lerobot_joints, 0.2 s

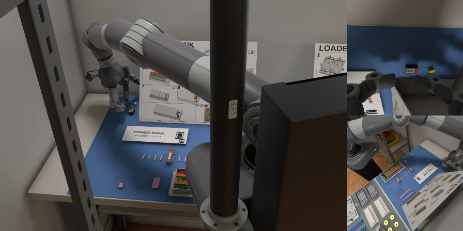R joints -37 76 -33 42 -3 88 15, 728 264 56, -5 -22 -98, 92 -40 4, 30, tips 0 -28 157, 30 125 157, 0 26 160, -30 125 157. Torso joints 818. Base. Camera -538 338 860, 80 -16 -57, -23 -97 -5
{"j1.pos": -37.0, "j2.pos": 76.3, "j3.pos": -33.3, "j4.pos": 42.3, "j5.pos": -2.9, "j6.pos": 88.4, "j7.pos": 15.2, "grip.pos": 20, "thumb_x.pos": 0.0, "thumb_y.pos": -27.8, "thumb_z.pos": 157.4, "index_x.pos": 30.3, "index_y.pos": 124.6, "index_z.pos": 156.9, "middle_x.pos": 0.0, "middle_y.pos": 25.5, "middle_z.pos": 159.8, "ring_x.pos": -30.3, "ring_y.pos": 124.5, "ring_z.pos": 156.9, "t1.pos": 818.4, "forward.pos": 0.0, "left.pos": 0.0, "turn_left.pos": 0.0}

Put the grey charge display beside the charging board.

{"j1.pos": -35.9, "j2.pos": 75.1, "j3.pos": -32.8, "j4.pos": 45.8, "j5.pos": -1.8, "j6.pos": 84.4, "j7.pos": 14.3, "grip.pos": 20, "thumb_x.pos": 0.0, "thumb_y.pos": -27.7, "thumb_z.pos": 157.5, "index_x.pos": 30.3, "index_y.pos": 124.5, "index_z.pos": 157.3, "middle_x.pos": 0.0, "middle_y.pos": 25.6, "middle_z.pos": 159.7, "ring_x.pos": -30.3, "ring_y.pos": 124.0, "ring_z.pos": 157.3, "t1.pos": 818.5, "forward.pos": -0.1, "left.pos": 0.0, "turn_left.pos": 0.0}
